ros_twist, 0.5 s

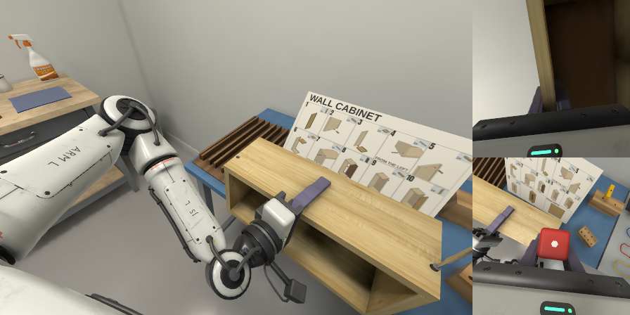R 342 -225 328, 43 -2 -90, -2 -100 1, 42. L 451 -64 182, 85 -52 0, 0 0 -100, 16. Base. Camera 148 28 504, 70 24 -68, 33 -94 0

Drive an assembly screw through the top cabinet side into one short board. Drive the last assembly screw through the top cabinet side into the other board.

right_twist: {linear: {x: 0.000, y: -0.002, z: -0.006}, angular: {x: 0.00, y: 0.00, z: 0.00}}
right_gripper: {position: 0.032}
left_twist: {linear: {x: 0.000, y: 0.000, z: 0.000}, angular: {x: 0.00, y: 0.00, z: 0.00}}
left_gripper: {position: 0.000}
cmd_vel: {linear: {x: 0.000, y: 0.000}, angular: {z: 0.000}}
